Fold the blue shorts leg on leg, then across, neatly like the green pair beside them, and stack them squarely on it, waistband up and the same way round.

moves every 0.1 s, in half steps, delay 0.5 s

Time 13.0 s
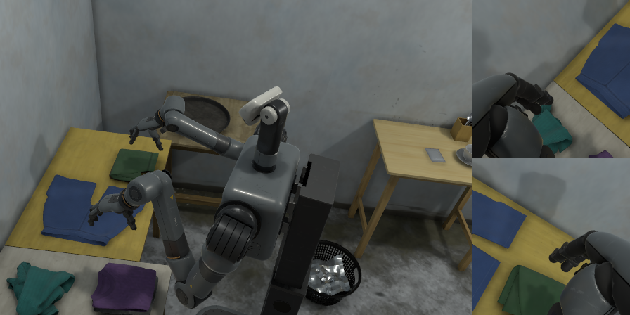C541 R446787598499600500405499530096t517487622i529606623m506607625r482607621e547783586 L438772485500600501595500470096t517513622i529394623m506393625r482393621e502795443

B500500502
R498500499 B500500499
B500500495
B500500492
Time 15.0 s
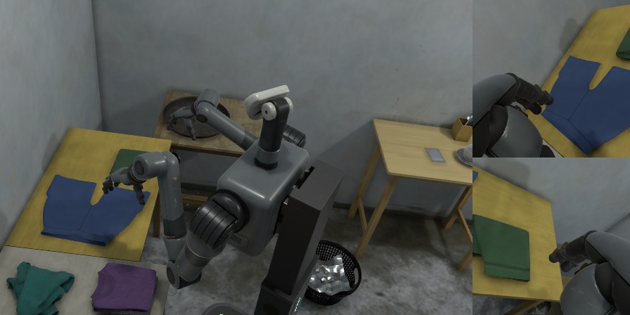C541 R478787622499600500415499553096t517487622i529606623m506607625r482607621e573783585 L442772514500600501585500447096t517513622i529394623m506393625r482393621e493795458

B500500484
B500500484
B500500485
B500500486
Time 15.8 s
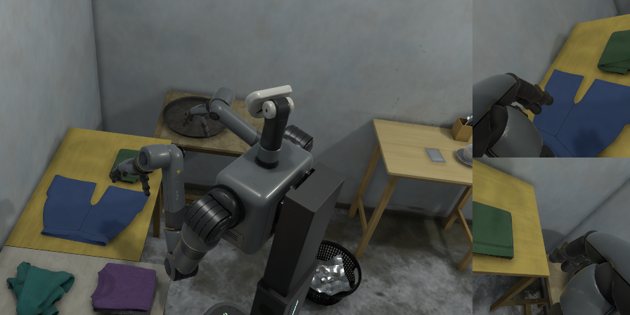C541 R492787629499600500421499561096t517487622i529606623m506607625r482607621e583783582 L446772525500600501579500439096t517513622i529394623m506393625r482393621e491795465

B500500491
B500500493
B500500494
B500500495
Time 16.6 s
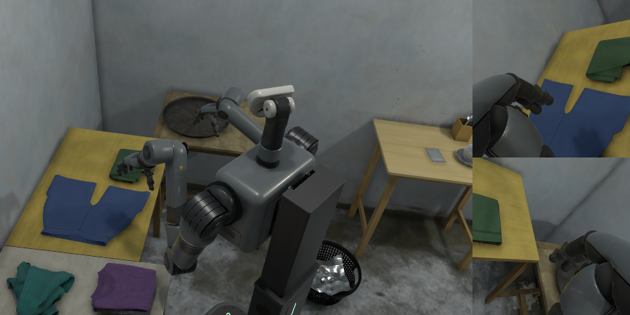C541 R502787633499600500425499566096t517487622i529606623m506607625r482607621e590783580 L449772533500600501575500434096t517513622i529394623m506393625r482393621e490795469

hold
hold
hold
hold
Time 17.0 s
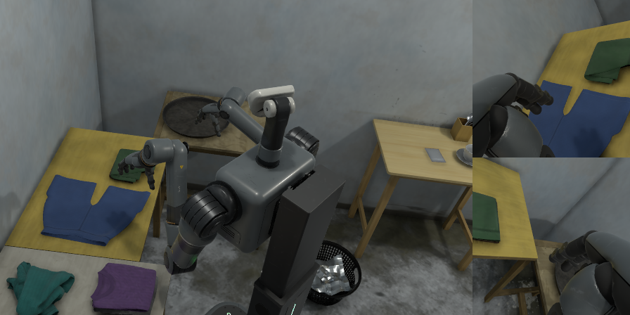C541 R504787633499600500426499567096t517487622i529606623m506607625r482607621e591783580 L450772534500600501574500433096t517513622i529394623m506393625r482393621e490795470

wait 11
B499500500
B490500500
B476500500
B465500500
B465500501
B474500501
B489500499
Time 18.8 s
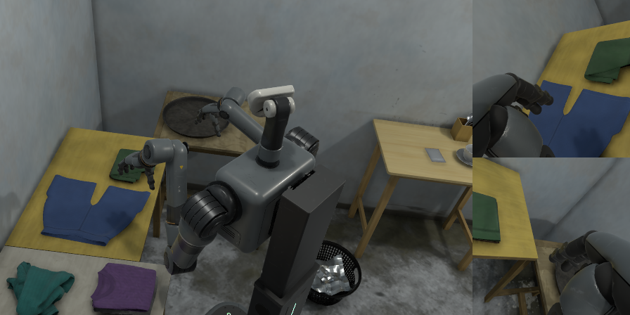C541 R504788633499600500426499567096t517487622i529606623m506607625r482607621e591783580 L450772533500600500574500433096t517513622i529394623m506393625r482393621e490795470

B499500490
B502500475
R501502503 B501500459
L511494497 B500500446
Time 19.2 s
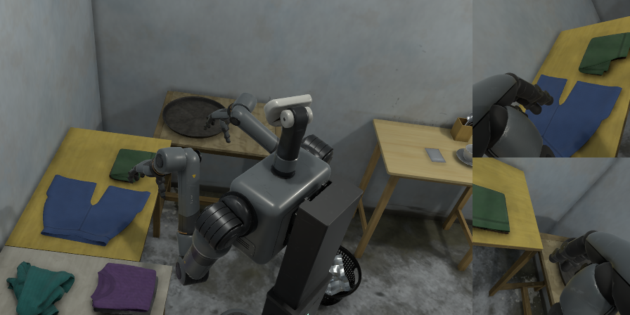C541 R515787622499600501425499567096t517487622i529606623m506607625r482607621e601783571 L461771523500600501574501433096t517513622i529394623m506393625r482393621e499795461

R511496497 B500500437
L502500501 B500500431
R498502504 B500500429
L498502504 B500500430
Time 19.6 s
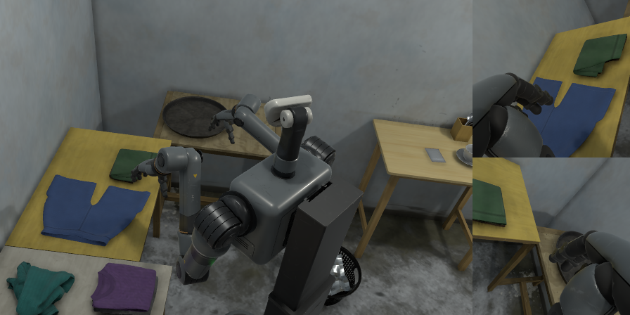C541 R518788625500600500427500569096t517487622i529606623m506607625r482607621e606783568 L461772526501600500573500431096t517513622i529394623m506393625r482393621e501795461

B500500434
B500500442
L499498497 B500500453
R496500500 B500500466
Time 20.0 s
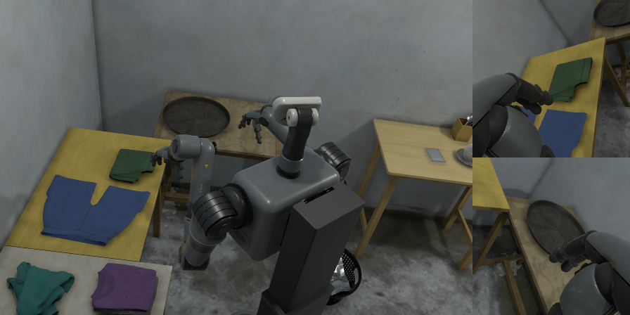C541 R552788631499600500443499583096t517487622i529606623m506607625r482607621e622783559 L476772547500600501556500417096t517513622i529394623m506393625r482393621e500795473

R493500501 B500500482
L496502498 B502500495
R496500500 B508500502
R497500501 B518500502
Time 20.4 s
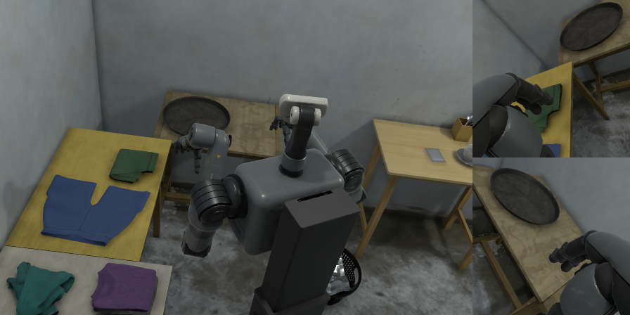C541 R583787630499600500460499592096t517487622i529606623m506607625r482607621e639783546 L492772563500600500540500408096t517513622i529394623m506393625r482393621e501795487

B529500501
B539500500
B548500500
B554500500
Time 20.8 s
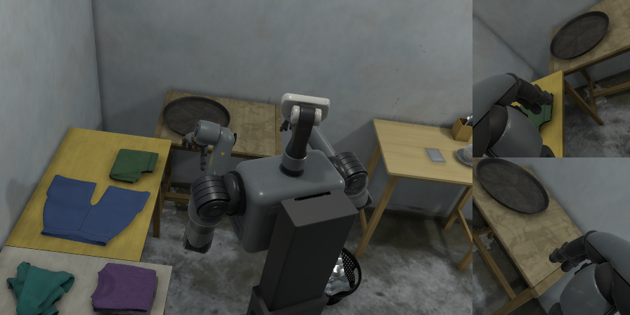C541 R590787630499600501465499594096t517487622i529606623m506607625r482607621e643783541 L496772566500600501535500406096t517513622i529394623m506393625r482393621e502795491

B559500500
B563500500
B566500500
B567500500
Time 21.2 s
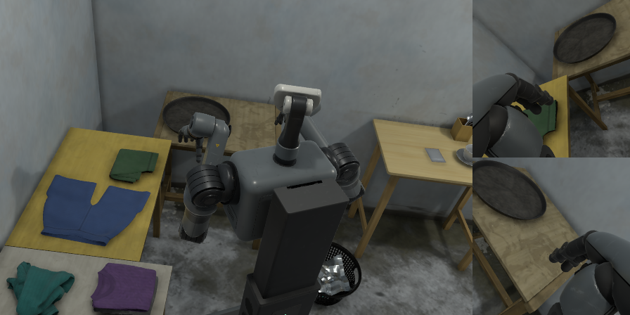C541 R584787643499600501465499594096t517487622i529606623m506607625r482607621e639783553 L491772579500600501535501406096t517513622i529394623m506393625r482393621e498795502

L499500502 B567500500
B564500500
B559500500
B554500500
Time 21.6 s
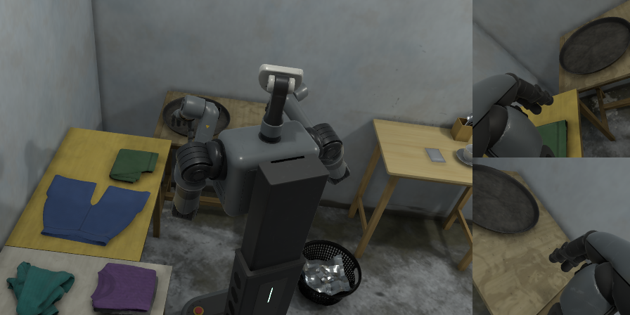C541 R575787668499600501465499594096t517487622i529606623m506607625r482607621e629783577 L481772604500600501535500406096t517513622i529394623m506393625r482393621e489795526

B547500500
B539500500
B530500500
B520500500
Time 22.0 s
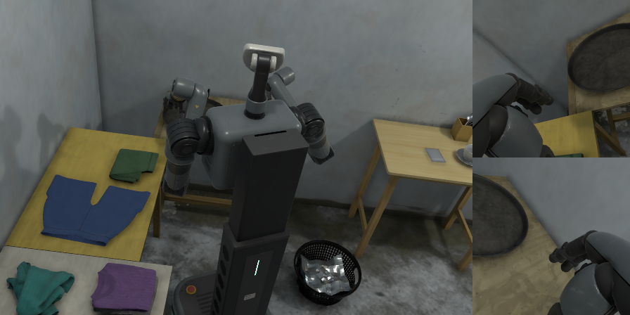C541 R564788695499600500465500594096t517487622i529606623m506607625r482607621e619783604 L471772632500600500535500406096t517513622i529394623m506393625r482393621e478795553

B509500500
B502500503
B499500509
B499500519
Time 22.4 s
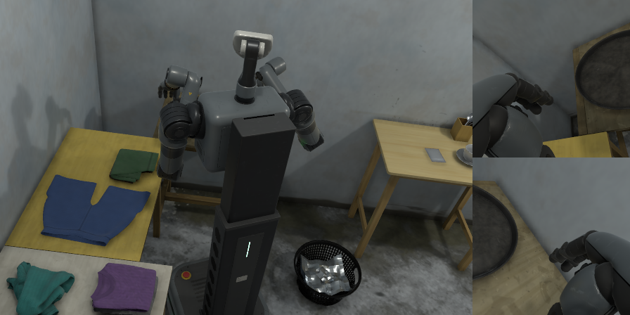C541 R558788712499600500465500594096t517487622i529606623m506607625r482607621e612783624 L464772648500600500535500406096t517513622i529394623m506393625r482393621e471795573

B500500529
R495502502 L495502502 B500500538
B500500545
R498498499 B500500551
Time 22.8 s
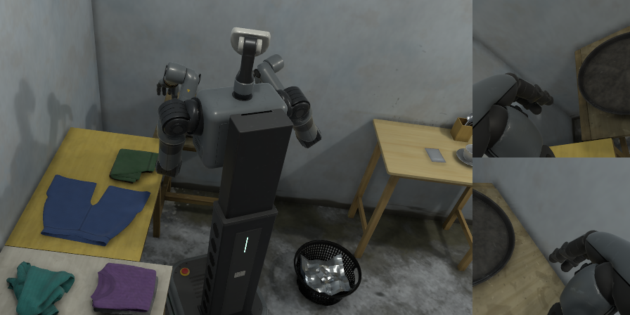C541 R556787717499600500464499593096t517487622i529606623m506607625r482607621e609783629 L462772653500600500536500407096t517513622i529394623m506393625r482393621e469795578

L500498496 B500500557
R498500499 B500500563
B500500569
B500500574
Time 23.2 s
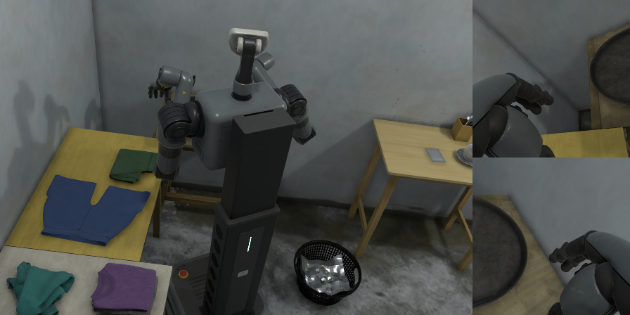C541 R541788718499600500456499590096t517487622i529606623m506607625r482607621e604783635 L454772646500600500544500410096t517513622i529394623m506393625r482393621e468795573

B500500578
L499500497 B500500579
B500500581
B500500582
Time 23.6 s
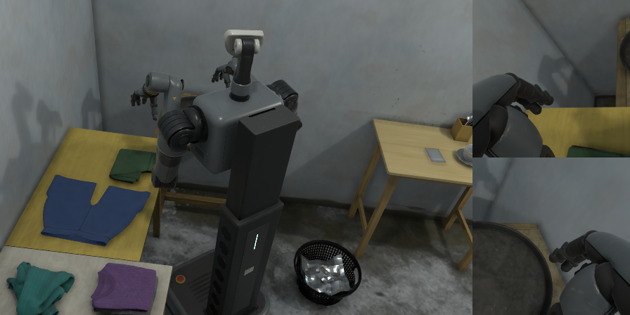C541 R512788717499600500440499580096t517487622i529606623m506607625r482607621e590783646 L440772630500600501560500420096t517513622i529394623m506393625r482393621e467795561

B500500583
B500500581
B500500579
B500500574
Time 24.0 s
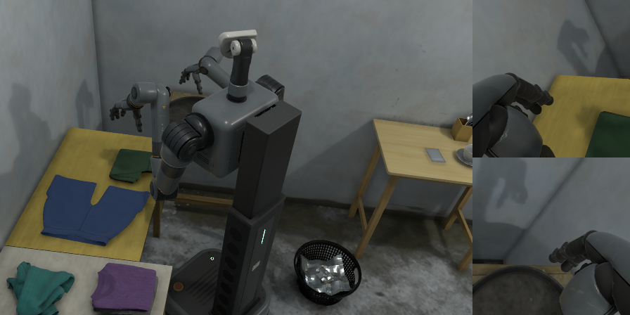C541 R476788707499600500423499564096t517487622i529606623m506607625r482607621e569783657 L426772606500600501577500436096t517513622i529394623m506393625r482393621e468795546

B500500570
B500500566
B500500561
B500500554
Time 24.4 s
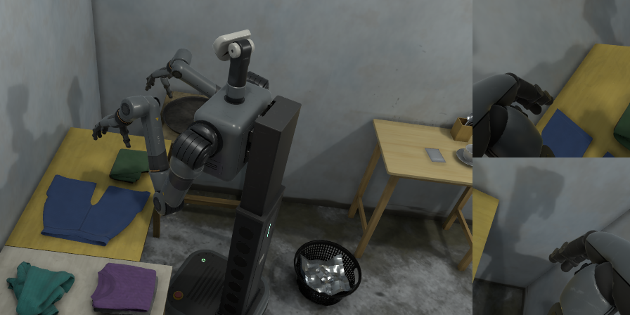C541 R441788689499600500410499543096t517487622i529606623m506607625r482607621e544783663 L418772578500600501590500457096t517513622i529394623m506393625r482393621e474795530

B500500546
L501500503 B500500538
R501500503 B500500530
R501500503 B500500521
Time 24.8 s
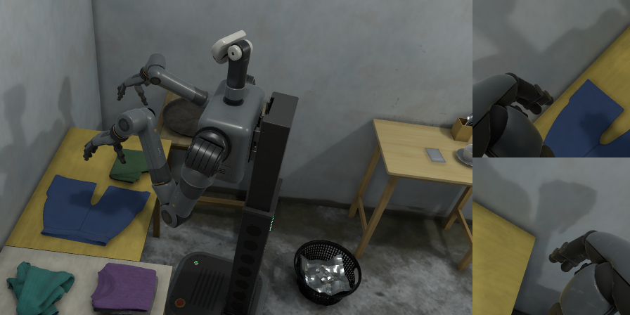C541 R419788670499600500403499525096t517487622i529606623m506607625r482607621e522783663 L417772556500600501597500474096t517513622i529394623m506393625r482393621e482795518

B500500513
R503500504 L501498503
hold
L499500502
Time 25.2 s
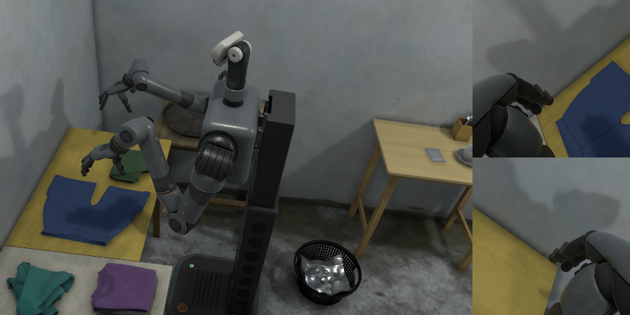C541 R403787650499600500400499510096t517487622i529606623m506607625r482607621e507783660 L419772538500600501600500490096t517513622i529394623m506393625r482393621e489795511

hold
hold
hold
R492500489t500503501i500497501m500497500r500497500 L488504498t500497501i500503501m500503500r500503500
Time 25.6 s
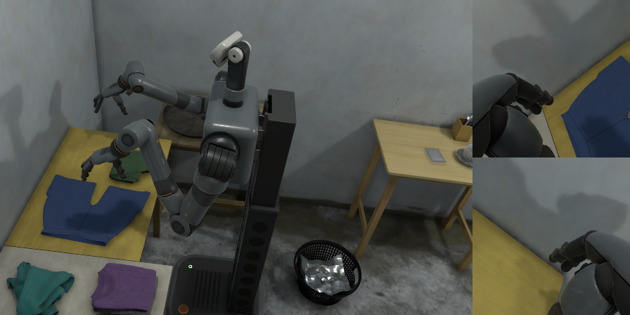C541 R400788646499600500400499506096t517487622i529606623m506607625r482607621e502783659 L420772534500600501600500494096t517513622i529394623m506393625r482393621e491795509

R483500477t500508502i499492501m500491500r501491500 L475508496t500492502i499508501m500509500r501509500e489498483
R475502466t500511501i499489501m500488500r501488500 L465514493t500489501i499511501m500512500r501512500e482496465
R469504461500502500500t500511501i499488500m500488500r501489500 L460516490500502500500t500489501i499512500m500512500r501512500e480494457
R466506457t500511500i499489500m500488500r501488500 L457518488t500489500i499511500m500512500r501512500e481492456
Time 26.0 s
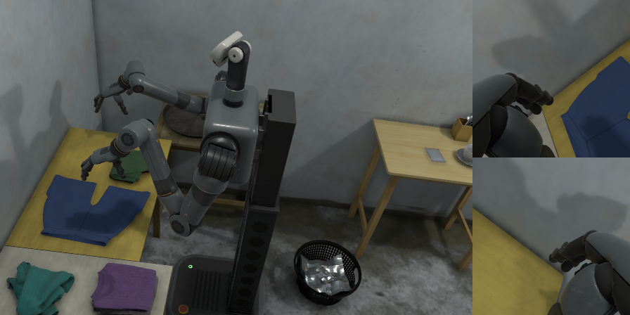C541 R401788646499600500400499507096t517487622i529606623m506607625r482607621e503783659 L420772535500600501600500493096t517513622i529394623m506393625r482393621e491795509

R466506454500502500500t500511500i499489500m500488500r501488500 L451520490502502501500t500489500i499512500m500512500r501512500e482488454
R463510451t500511500i499489500m500488500r501489500 L448526490t500489500i499511500m500512500r501511500e482488457
R460514447502502501500t500509500i500496500m500495500r500495500 L445530489500502500500t500491500i500504500m500505500r500505500
R459518446t500503500i500496500m500496500r500496500 L443532488t500497500i500503500m500504500r500503500
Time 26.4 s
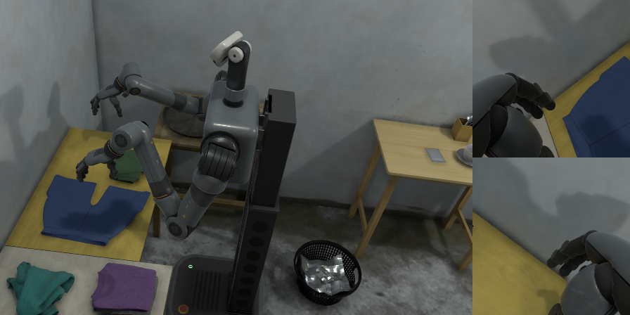C541 R397788641499600500400499507083t517497624i528596625m506597625r483596621e499783657 L414774534500600500600500493083t517503624i528404625m506403625r483404621e488795506

R457522445500502500500t500503500i500498500r500498500 L443536488501502503500t500497500
R457526445t500507499i500494499m500497499 L443542488501502503500t500493499i500506499m500503499
R457530445499502502500t500501500i500499500m500499500 L445544489499502502500t500499500i500501500m500501500r500501500
R457534445499502502500i500501500 L447546489500502500500
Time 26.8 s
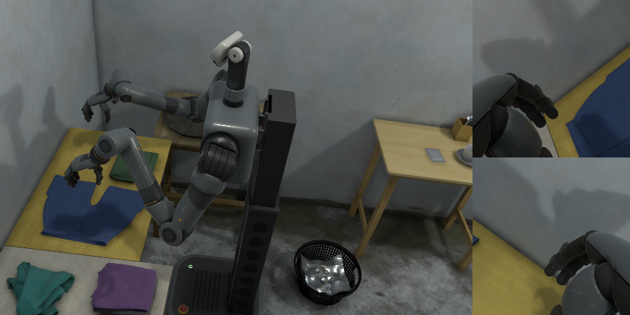C541 R390789632500600499400500508058t517508624i527583625m506583625r484583621e491783653 L405778532500600501600500492058t517491624i527418625m506417625r484417621e484792496

R458536448500502500500 L448550490500502500500
R460538451500504500500t500499500 L452552492499504502500
R461540454 L455552494
R465542456 L460554494
